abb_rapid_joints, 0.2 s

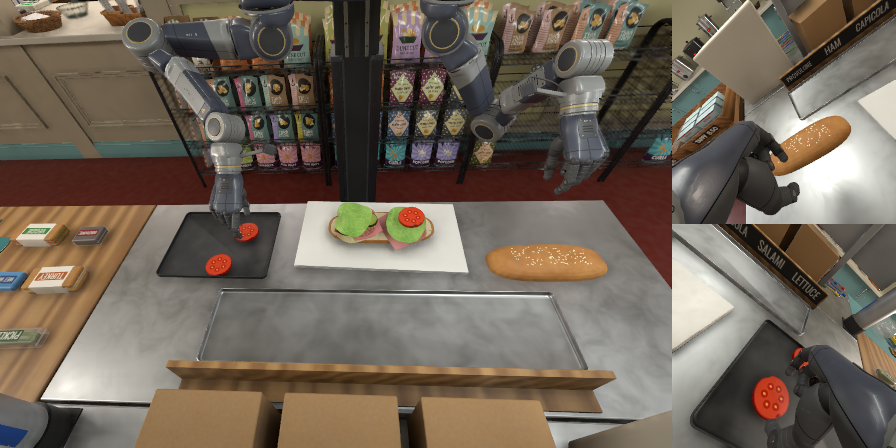R joints 79 88 -121 119 34 -44 68, 418 -289 37, 0 -1 -100, 100 -1 0, 42, tips 15 8 118, 15 86 119, 6 44 74, -10 40 66, -22 39 59. L joints 79 40 -40 112 45 -102 -8, 403 425 156, 0 0 -100, -100 -9 0, 18, tips 15 -24 124, 15 -69 125, 6 -43 74, -10 -40 66, -21 -39 60. Torso joints 529. Base. Camera 941 6 617, -67 -7 -74, -5 100 -5
T_ROB_R: MoveAbsJ [78.9,87.5,-120.5,118.5,34.0,-43.7,67.7], vmax, fine, tool0;
T_ROB_R: g_MoveTo 41.6;
T_ROB_R: Set_thumb [15.1,8.2,117.8];
T_ROB_R: Set_index [15.1,85.7,119.2];
T_ROB_R: Set_middle [6.1,43.8,74.3];
T_ROB_R: Set_ring [-9.8,39.8,65.7];
T_ROB_R: Set_little [-21.7,39.5,59.5];
T_ROB_L: MoveAbsJ [79.0,39.9,-39.7,111.9,45.0,-101.6,-7.5], vmax, fine, tool0;
T_ROB_L: g_MoveTo 17.5;
T_ROB_L: Set_thumb [14.8,-23.8,124.0];
T_ROB_L: Set_index [15.2,-69.4,125.1];
T_ROB_L: Set_middle [6.2,-43.3,74.0];
T_ROB_L: Set_ring [-9.8,-40.5,65.7];
T_ROB_L: Set_little [-21.4,-38.8,59.5];
Set_torso [529.4];
Set_base [0.0,0.0,0.0];

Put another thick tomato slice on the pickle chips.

T_ROB_R: MoveAbsJ [79.1,87.5,-120.5,118.5,33.9,-43.2,67.8], vmax, fine, tool0;
T_ROB_R: g_MoveTo 41.1;
T_ROB_R: Set_thumb [15.0,8.1,117.8];
T_ROB_R: Set_index [15.1,85.6,119.2];
T_ROB_R: Set_middle [6.1,44.0,74.2];
T_ROB_R: Set_ring [-9.9,39.8,65.7];
T_ROB_R: Set_little [-21.6,39.5,59.6];
T_ROB_L: MoveAbsJ [78.9,40.1,-39.7,112.0,45.2,-101.7,-7.4], vmax, fine, tool0;
T_ROB_L: g_MoveTo 17.0;
T_ROB_L: Set_thumb [14.8,-23.9,124.0];
T_ROB_L: Set_index [14.7,-69.7,125.0];
T_ROB_L: Set_middle [6.1,-43.5,74.3];
T_ROB_L: Set_ring [-9.8,-40.4,65.4];
T_ROB_L: Set_little [-20.9,-38.9,59.7];
Set_base [0.0,-0.1,0.0];
